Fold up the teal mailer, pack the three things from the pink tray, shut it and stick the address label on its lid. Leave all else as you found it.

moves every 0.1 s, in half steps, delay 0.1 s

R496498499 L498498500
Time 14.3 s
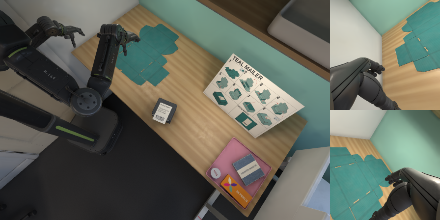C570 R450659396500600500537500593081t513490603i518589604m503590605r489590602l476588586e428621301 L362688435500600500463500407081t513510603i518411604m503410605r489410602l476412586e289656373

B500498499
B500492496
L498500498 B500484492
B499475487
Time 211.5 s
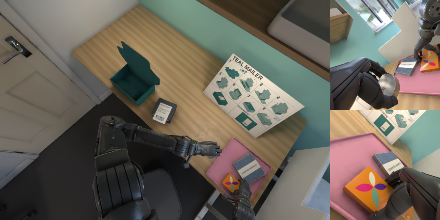C570 R592727224502600501568498573066t513499604i518577605m504578605r490577602l477572593e538665144 L553693265541591498409541503048t512490604i518430605m504429605r490435602l477434592e442651285

R500488500t501536495m500490499l500502499
R498476498i500479499r500494500
R498462498
R498456498
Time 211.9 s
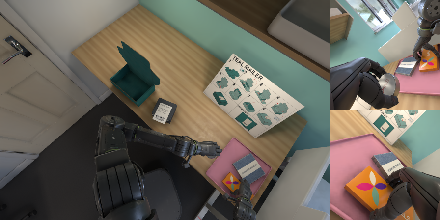C570 R592725225501600501568498573063t513502605i517577605m503577605r489577602l478571593e538665144 L553693265541591498409541503048t514490604i518430605m503429605r490435602l477434592e442651285

R498464498
hold
hold
hold
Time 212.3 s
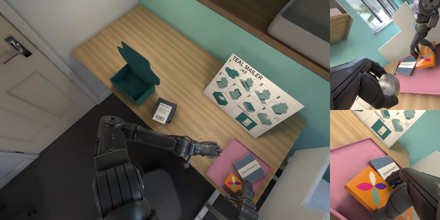C570 R592720225501600501568498573063t513502605i517577605m503577605r489577602l478570593e539665142 L553693265541591498409541503048t514490604i518430605m503429605r490435602l477434592e442651285

Rt499535495 Lt500473494r500501500
hold
R497480495
R495450495
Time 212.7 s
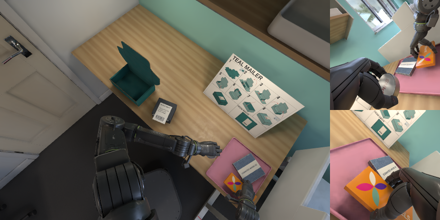C570 R592720225501600501568498573063t512502605i517577605m503577605r489577602l478571593e539665142 L553693265541591498409541503048t513490604i518430605m503429605r490435602l477434592e442651285

R489420492
R481404489
R470408470505500495500e499500449
R460422440512498489500
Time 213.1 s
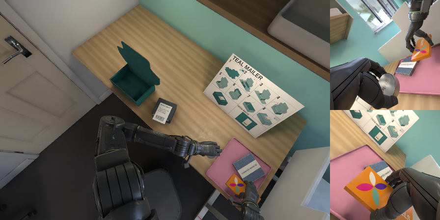C570 R590707224501600502568498573063t512502605i517577605m503577605r489577602l478571593e539665139 L553693265541591498409541503048t513490604i518430605m503429605r490435602l477434592e442651285

R452442410519496482500
R449456390525496479500
R446466379528496476500
R447470375528496476500
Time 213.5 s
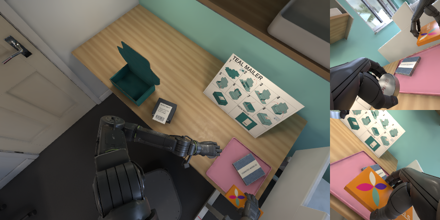C570 R583698210511599512566483573063t512502605i517577605m503577605r489577602l478572593e534665122 L553693265541591498409541503048t513490604i518430605m503429605r490435602l477434592e442651285

R450476382528496476500
R454480395525496477500
R465486420521496483500
R478492453
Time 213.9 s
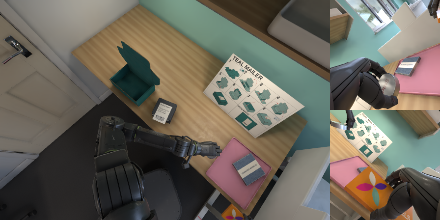C570 R576693192524593527561464570063t512502605i517577605m503577605r489577602l478572593e520660098 L553693265541591498409541503048t513490604i518430605m503429605r490435602l477434592e442651285

hold
R497498494
hold
hold
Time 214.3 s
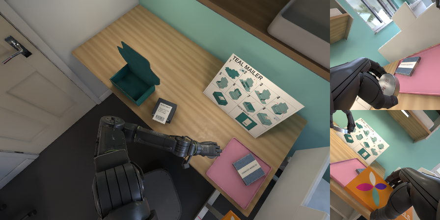C570 R574693188526591531559459570063t512502605i517577605m503577605r489577602l478572593e515656092 L553693265541591498409541503048t513490604i518430605m503429605r490435602l477434592e442651285

hold
B499504503
Lt500474495i499514498m501510498 B498510509
B496518516
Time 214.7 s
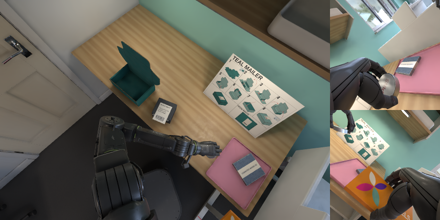C570 R574693189526591531559459570063t512502605i517577605m503577605r489577602l478572593e515656092 L552692266540591499409541503048t513490604i518430605m503429605r490435602l477434592e441651285

B495526522
B493533528
B491539533
B490545538
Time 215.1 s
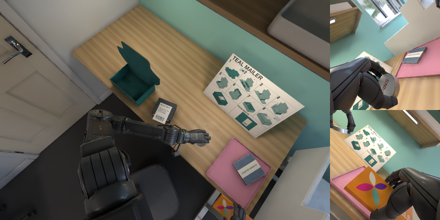C570 R567693207523591533554459574063t512502605i517577605m503577605r489577602l478572593e515656104 L539693282541591502409541496048t512490604i517430605m504429605r490435602l477434592e429651292

B489550543
B487555548
B486559551
B485562554
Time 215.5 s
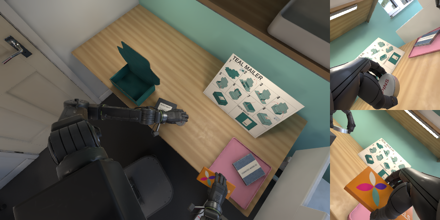C570 R550693238519591536543459580063t512502605i517577605m503577605r489577602l478572593e513656128 L513693309540591507410541484048t512490604i517430605m504429605r490435602l477434592e404651304

B484565556
B483567558
B483567559
B484567558
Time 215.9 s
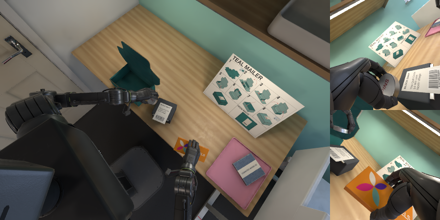C570 R522693275513591538529460587063t512502605i517577605m503577605r489577602l478572592e504656159 L473693339538591514414541469048t512490604i517430605m504429605r490435602l477434592e368651314

B484566557
B484565556
B485562554
B486559551
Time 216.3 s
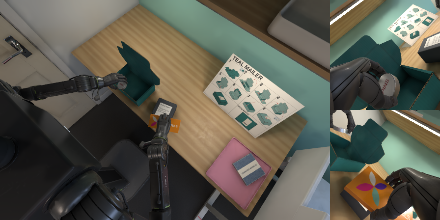C570 R488693306506591540514460590063t512502605i517577605m503577605r489577602l478572593e491656190 L429693361535591520421541455048t512490604i517430605m504429605r490435602l477434592e329651319

B487555547
B488550543
B490544539
Lt502473495r499501500 B492538533
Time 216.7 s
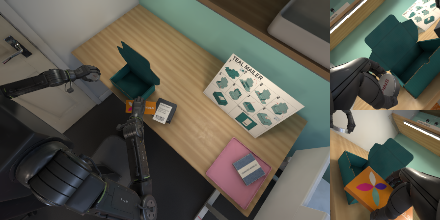C570 R457693327500591540501460591063t512502605i517577605m503577605r489577602l478572592e476656213 L391693373533591525428541444048t512490604i517430605m504429605r490435602l477434592e297651317

B493532527
B494525521
B496518516
B498510509
